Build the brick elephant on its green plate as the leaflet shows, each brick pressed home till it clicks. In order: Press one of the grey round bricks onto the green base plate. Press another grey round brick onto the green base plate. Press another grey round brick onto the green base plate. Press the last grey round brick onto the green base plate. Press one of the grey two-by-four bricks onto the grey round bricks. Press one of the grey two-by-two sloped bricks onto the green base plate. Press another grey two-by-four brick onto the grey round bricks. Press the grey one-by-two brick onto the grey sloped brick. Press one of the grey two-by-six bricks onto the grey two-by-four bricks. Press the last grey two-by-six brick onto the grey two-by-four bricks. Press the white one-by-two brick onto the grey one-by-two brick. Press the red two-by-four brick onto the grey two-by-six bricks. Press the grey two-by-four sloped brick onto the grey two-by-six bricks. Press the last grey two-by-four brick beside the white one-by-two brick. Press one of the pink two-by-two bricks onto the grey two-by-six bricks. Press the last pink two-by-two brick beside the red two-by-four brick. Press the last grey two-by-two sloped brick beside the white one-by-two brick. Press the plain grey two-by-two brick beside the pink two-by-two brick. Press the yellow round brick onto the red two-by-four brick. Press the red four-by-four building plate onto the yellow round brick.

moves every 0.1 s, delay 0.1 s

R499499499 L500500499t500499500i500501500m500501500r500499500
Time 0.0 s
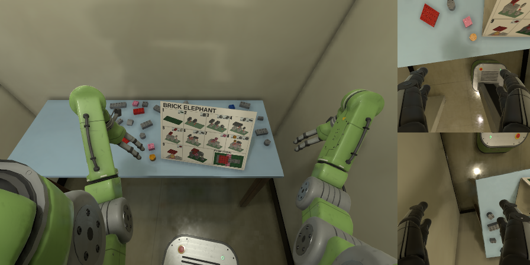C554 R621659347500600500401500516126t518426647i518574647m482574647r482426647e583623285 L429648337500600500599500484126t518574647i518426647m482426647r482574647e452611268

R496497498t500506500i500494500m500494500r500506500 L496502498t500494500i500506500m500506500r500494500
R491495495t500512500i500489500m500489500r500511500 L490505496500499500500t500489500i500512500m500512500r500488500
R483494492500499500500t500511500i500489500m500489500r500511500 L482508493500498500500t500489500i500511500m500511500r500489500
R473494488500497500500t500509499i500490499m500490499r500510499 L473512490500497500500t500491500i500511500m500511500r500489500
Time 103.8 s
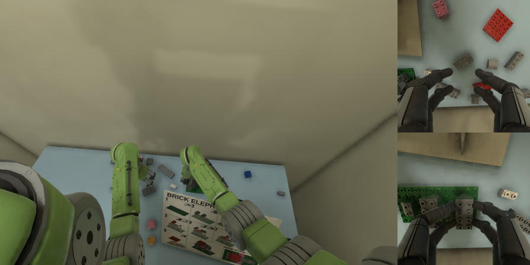C554 R495721335500600499400500508025t518481646i518522646m482521646r482480646e533634273 L439701327500600500401500517040t518528647i518472646m482473647r482528646e457633253

R503516495
R504517494
R504517494
R504516494
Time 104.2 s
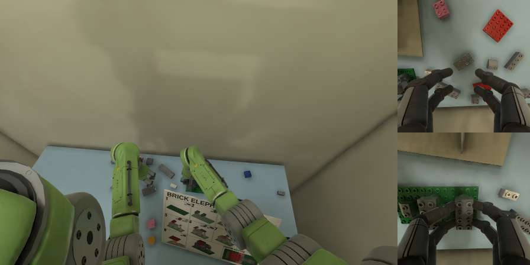C554 R495722336499600500400499508025t518481645i518522645m482521645r482480645e533634274 L439701328500600500401500517040t518528647i518472646m482473647r482528646e457633254

R503511495
R503506497
R502502498
R501499498
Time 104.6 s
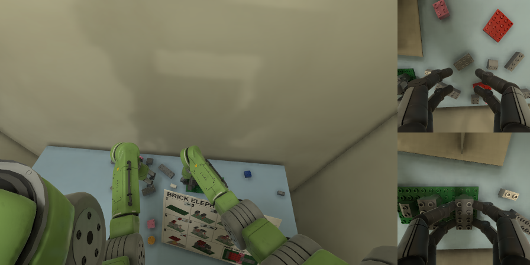C554 R495722336499600499400499508025t518481645i518522645m482521645r482480645e533634274 L439701328500600500401500517040t518528647i518472646m482473647r482528646e457633253

hold
hold
hold
R501499499
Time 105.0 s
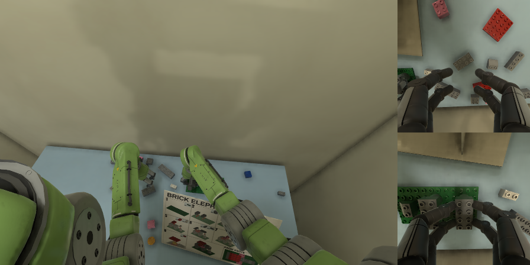C554 R495721335500600499400500508025t518481645i518522646m482521645r482480645e533634272 L439701327500600500401500517040t518528647i518472646m482473647r482528646e457633252

hold
hold
R501499500500499500500t500521492i500470487m500470487r500530487
Rt500508497i500488496m500488496r500512496
Rt500499500i500500501m500500501r500501500
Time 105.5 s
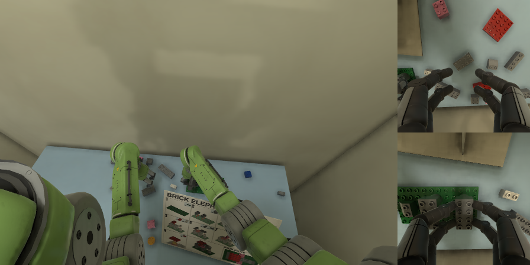C554 R495721335500600499400500507025t518481645i518522646m482521645r482480646e533634273 L439701327500600500401500517040t518528647i518472646m482473647r482528646e457633252

R500499499i500501500m500501500r500499500
R500497499t500499500i500501500m500501500r500499500
R501495499t500499499i500502499m500502499r500499499
R502490499t500495500i500504500m500504500r500495500
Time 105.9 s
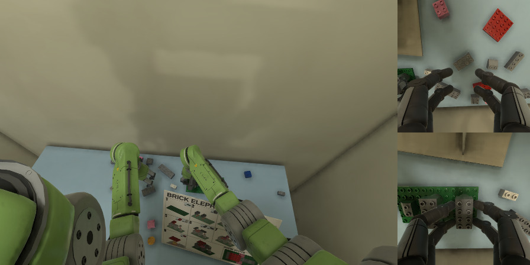C554 R495720335500600499400500507030t518478646i518525646m482524646r482477646e533634273 L439701327500600500401500517040t518528647i518472646m482473647r482528646e457633252

R505485498t500491500i500508500m500508500r500491500
R512478497500498500500t500492501i500506501
R521475496500494500500t500495501
R532475496501488501500
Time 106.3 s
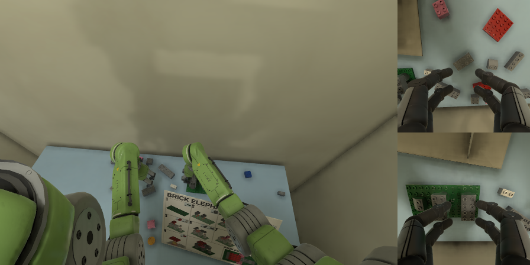C554 R499713334500600499400500505046t518470646i518531647m482531646r482469646e536635270 L439701327500600500401501517040t518528647i518472646m482473647r482528646e457633252

R541478495500484501500i500501500
R546483494500482500500t500499500r500499501
R549488494500482500500m500501501e518498483 Le500501500
R550492493500481500500
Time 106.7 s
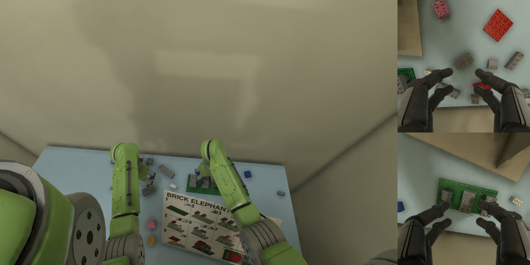C554 R516704333498600500402498481048t518468647i518532647m482532646r482468647e544637262 L439701327500600500401500517040t518528647i518472646m482473647r482528646e457633253

R550494493501481501500
R550497493501482501500
R550498494501482500500
R550499494501481500500
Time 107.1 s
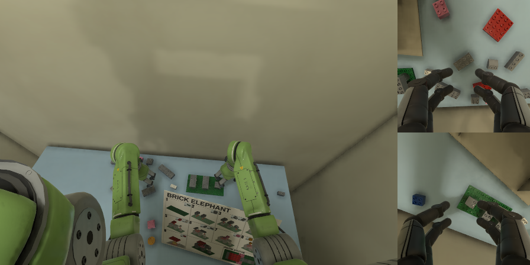C554 R538703330495600500411496455049t518468647i518532647m482533647r482467647e551637254 L439702327500600500401500517040t518528647i518472646m482473647r482528646e457634253

R551500493501481500500
R551501493501482500500
R550502493501482500500
R550502493501481499500
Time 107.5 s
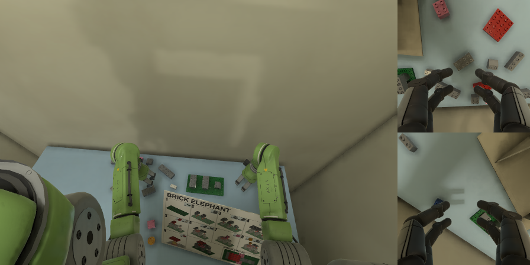C554 R560703328494600501427496432049t518468647i518532647m482533647r482467647e555636251 L439702327500600500401500517040t518528647i518472646m482473647r482528646e457634253

R550504493502481499500
R549507494502482500500
R549509494502482500500
R548513494502482500500
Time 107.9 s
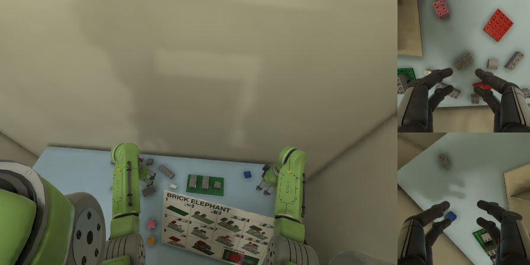C554 R581705326492600502449497414049t518468647i518532647m482533647r482467647e559636252 L439702327500600500401500517040t518528647i518472646m482473647r482528646e457634253

R545517494502482500500
R537520495501484499500
R527522496501488499500
R515519497501493499500
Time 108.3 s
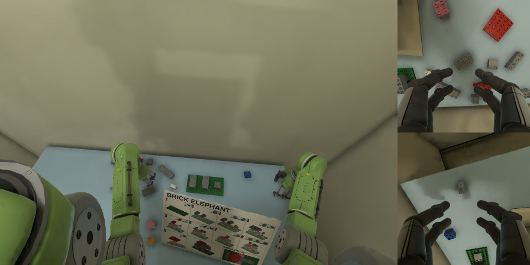C554 R599713324491600501471499404049t518468647i518532647m482533647r482467647e565635258 L439702327500600500401500517040t518528647i518472646m482473647r482528646e457634253

R506515498
R502508499
hold
hold
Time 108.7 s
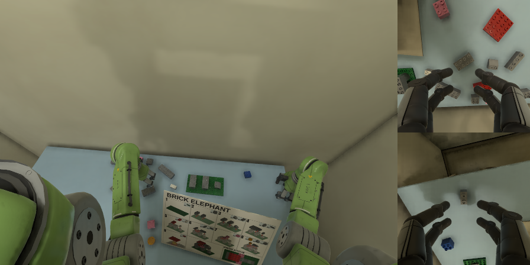C554 R602718324491600502475500403049t518468647i518532647m482533647r482467647e568636260 L439702327500600500401500517040t518528647i518472646m482473647r482528646e457634252

hold
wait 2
R499500499
R498500499
hold
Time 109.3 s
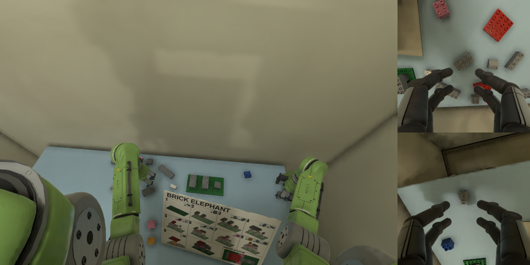C554 R602719324492600502475500403049t518468647i518532647m482533647r482467647e567636260 L439702327500600500401500517040t518528647i518472646m482473647r482528646e457634253

hold
R500499499
hold
R500503499t500505500i500495500m500494500r500505500
R500509499
R500514499501499500500t500505500i500495500m500494500r500506500
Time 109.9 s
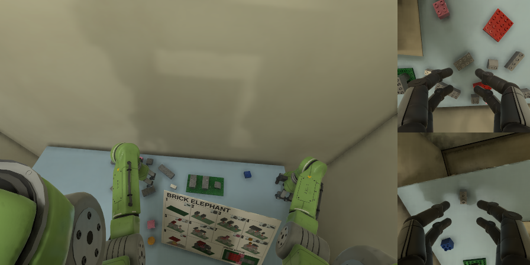C554 R602719324492600502475500403047t518469647i518531647m482531647r482468647e567636260 L439702327500600500401500517040t518528647i518472646m482473647r482528646e457634253

R500517500t500505500i500495500m500494500r500506500
R500516500t500505500i500495500m500494500r500506500
R499511499500500500500t500505500i500495500m500494500r500506500
R499504499t500505500i500495500m500494500r500506500
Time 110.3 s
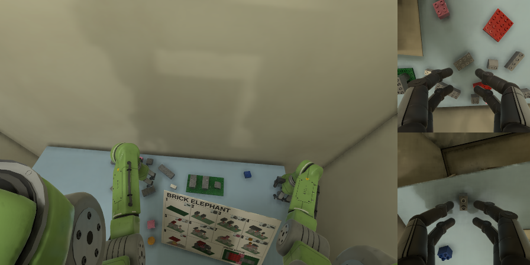C554 R602726324491600502476500403033t518476647i518525647m482524647r482476647e568637261 L439702327500600500401500517040t518528647i518472646m482473647r482528646e457634253

R500501499t500505500i500495500m500494500r500506500
Rt500505500i500495500m500494500r500506500
Rt500505500i500495500m500494500r500506500
Rt500505500i500494500m500494500r500506500
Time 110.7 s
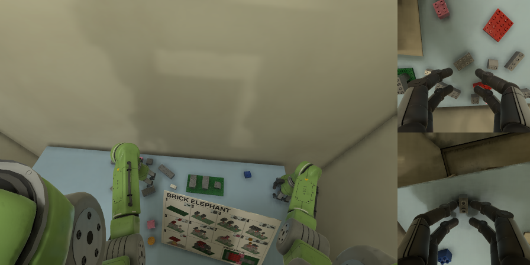C554 R602728324491600502476500403021t518482647i518519647m482516647r482483647e569637262 L439702327500600500401500517040t518528647i518472646m482473647r482528646e457634252

Rt500505500i500494500m500494500r500506500
Rt500505500i500494500m500494500r500506500
R498495499t500499500i500499500m500494500r500506500
R497489499i500500499m500494500r500506500
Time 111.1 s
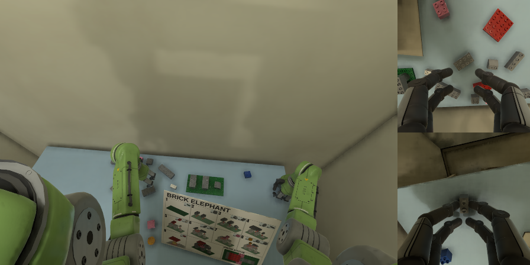C554 R602728324491600502476500403012t518487647i518515648m482510647r482490647e569637262 L439702327500600500401500517040t518528647i518472646m482473647r482528646e457634253

R493484500500501500500t500512495i500483493m500486493r500514493
R486481502500504500500t500523489i500470484m500474483r500526483
R480481503500508500500t500529484i500461476m500466474r500534474
R476484503499513500500r500533476
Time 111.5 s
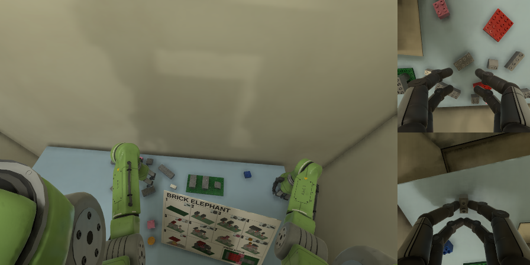C554 R598721324492600503473500404010t518488647i518514647m482505646r482495646e566637259 L439702327500600500401500517040t518528647i518472646m482473647r482528646e457634252

R473488504499516500500t500526485m500467476
R470490504499518500500
R468492505500519500500
R467495505500519500500
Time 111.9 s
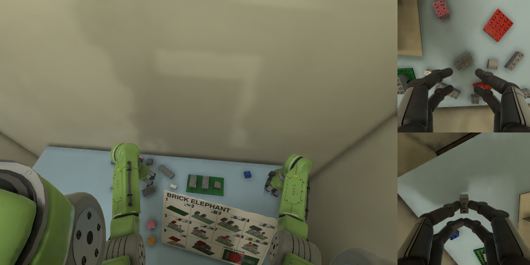C554 R587716326493600503452500412009t518489646i518514647m482504645r482495645e561638255 L439702327500600500401500517040t518528647i518472646m482473647r482528646e457634253

R467497505500519500500
R467498504500519501500
R467499504500519501500
R467499505500519500500
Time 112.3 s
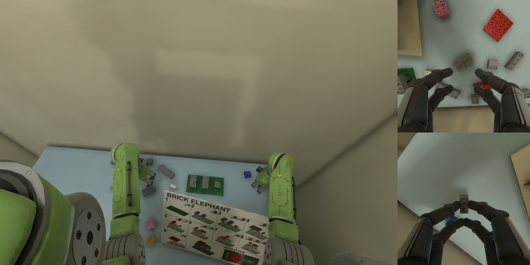C554 R573714328495600505429500430009t518489646i518514647m482504645r482495645e557639252 L439702327500600500401500517040t518528647i518472646m482473647r482528646e457634253

R467499505500519500500
R467499506501519501500
R467500505501519501500
R467499505501519501500
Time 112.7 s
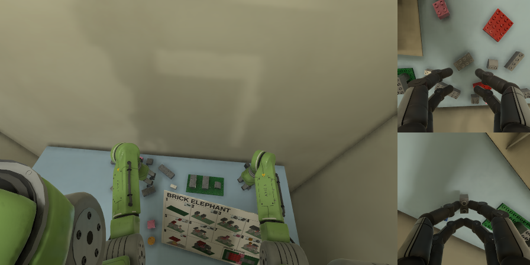C554 R558714331497600506412501453009t518489646i518514647m482504645r482495645e555639251 L439702327500600500401500517040t518528647i518472646m482473647r482528646e457634253

R467499505501519501500
R467499505501519501500
R467499505501519501500
R468499504501519501500
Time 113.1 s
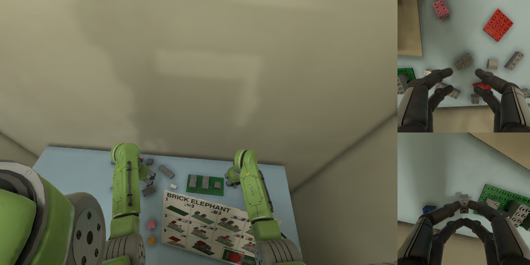C554 R543714333499600508402501480009t518489646i518514647m482504645r482495645e552640253 L439702327500600500401500517040t518528647i518472646m482473647r482528646e457634253

R470499504501517501500
R474499504500514501500
R479499503500510501500
R483500502
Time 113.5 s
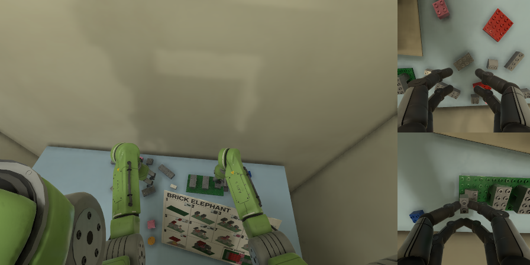C554 R530714336501600509400501506009t518489646i518514647m482504645r482495645e549640256 L439702327500600500401500517040t518528647i518472646m482473647r482528646e457634253

R488500501
hold
hold
hold
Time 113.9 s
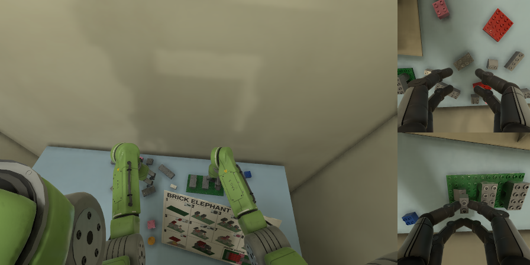C554 R525714336501600509400500510009t518489646i518514647m482504645r482495645e548640258 L439702327500600500401500517040t518528647i518472646m482473647r482528646e457634252

hold
hold
hold
R501500499
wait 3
R501502499500500501500
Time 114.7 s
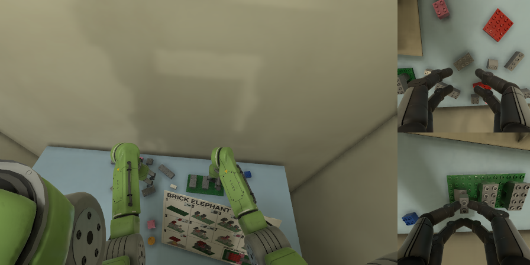C554 R525714336501600509400500510009t518489646i518514647m482504645r482495645e548640258 L439702327500600500401500517040t518528647i518472646m482473647r482528646e457634252

R502505499
R502508499500500501500
R501510499
R500510499
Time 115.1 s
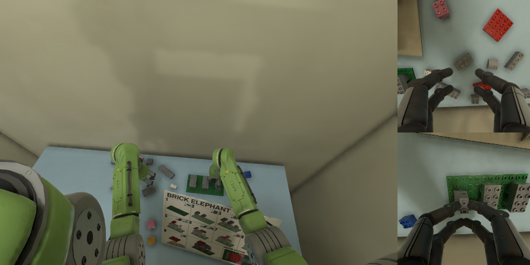C554 R526717336500600508400499510009t518489646i518514647m482504645r482495645e548640258 L439702327500600500401500517040t518528647i518472646m482473647r482528646e457634253

R500508499
R500505499
R501504499
hold
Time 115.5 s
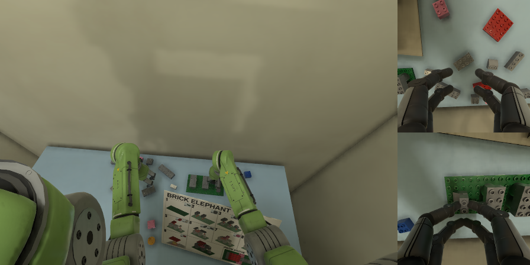C554 R526720336500600508400499510009t518489646i518514647m482504645r482495645e548640259 L439702327500600500401500517040t518528647i518472646m482473647r482528646e457634252

hold
hold
R500499499500499500500
hold
R500500499
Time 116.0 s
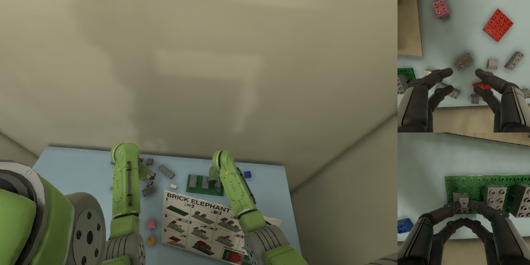C554 R526721336499600508400499509009t518489646i518514647m482504645r482495645e548640259 L439702327500600500401500517040t518528647i518472646m482473647r482528646e457634252

hold
hold
R501501500
R501503500
R501505498
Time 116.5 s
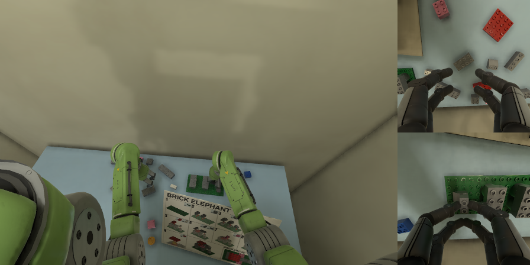C554 R526721336499600508400499509009t518489646i518514647m482504645r482495645e548640259 L439702327500600500401500517040t518528647i518472646m482473647r482528646e457634253

R501507497
R501508497
hold
R501506497
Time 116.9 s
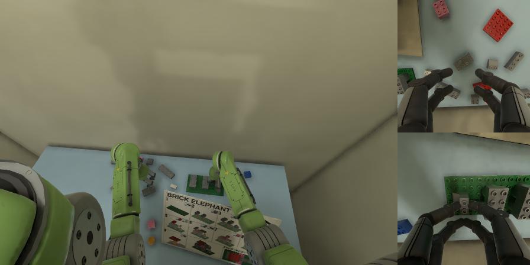C554 R526722337499600509400499509009t518489646i518514646m482504645r482495645e548641260 L439702327500600500401500517040t518528647i518472646m482473647r482528646e457634253

R501503498
R500500499
R500500499
hold
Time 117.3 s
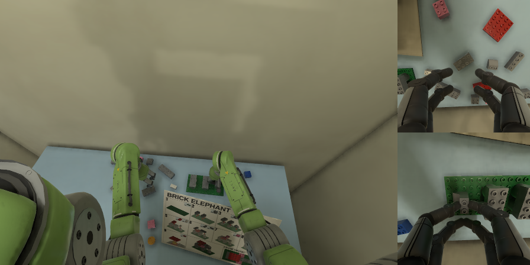C554 R526722336499600508400499509009t518489646i518514646m482504645r482495645e548640260 L439702327500600500401500517040t518528647i518472646m482473647r482528646e457634253

hold
Rt500520490i500469484m500474484r500526484 L507499501t500503500i500497500m500497500r500503500
R501500499500499500500t500507497i500489496m500491496r500509496 L514499503t500508500i500492500m500491500r500508500
Rt500499500i500501500m500501500r500499500 L519499505500498500500t500512500i500488500m500488500r500512500
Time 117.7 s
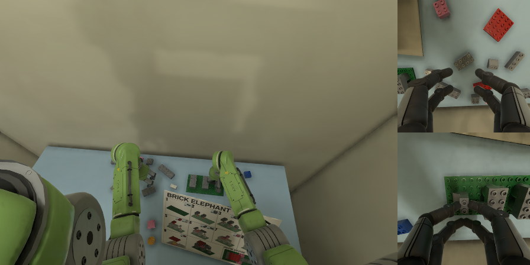C554 R526722336499600508400499509009t518489646i518514647m482504645r482495645e548641260 L440702328500600500401500517041t518528647i518472646m482472647r482528646e457634253

Rt500499500 L522500506500495500500
R500500499t500498500i500501500m500501500r500499500 L524500506500491500500
R500499499t500498500i500501500m500501500r500499500 L524499506500487500500
R500497499t500494500i500505500m500506500r500493500 L526499507500484500500
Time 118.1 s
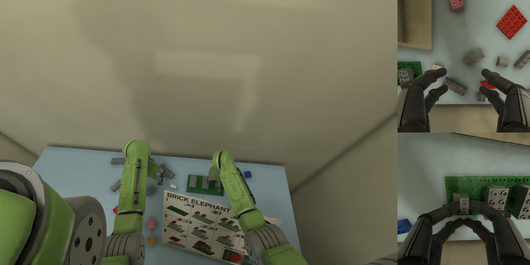C554 R526722336499600508400499508014t518487646i518516647m482507646r482492646e548640259 L449702330500600499400500509063t518540647i518461646m482461647r482539646e457633254

R501495499t500493500i500507499m500512500r500489500 L528500508500482500500m500499500
R501491499t500496500i500504499 L529500508501482499500
R502485498i500500499 L530499508501482499500
R506478496500499500500i500498500r500497500 L530500508500481500500
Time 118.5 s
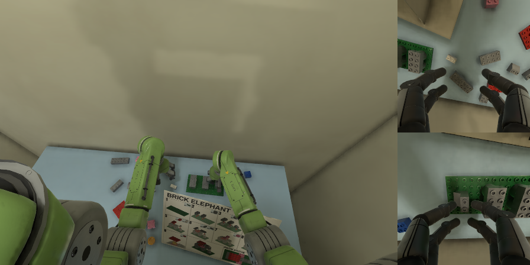C554 R526720336499600508400499508026t518480646i518522646m482516646r482483646e548640259 L461702334499600500401499483064t518540647i518460646m482460647r482540646e457632258

R512472493499497500500 L529503508500481500500
R522471488499495500500m500501500 L525509507501482499500
R530472483499492499500 L520514505500483499500
R538478480498490499500 L514518502500485499500
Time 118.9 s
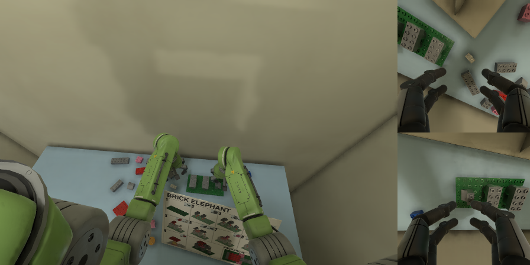C554 R531708333499600508400498504024t518480646i518520646m482519646r482481646e550640253 L473704338499600500410499456064t518540647i518460646m482460647r482540646e458632263

R542485478498490499500 L508520501501488500500
R544492476498490499500 L502520500501492500500
R545496476498490498500 L501515500
R545499476498490498500 L500508499
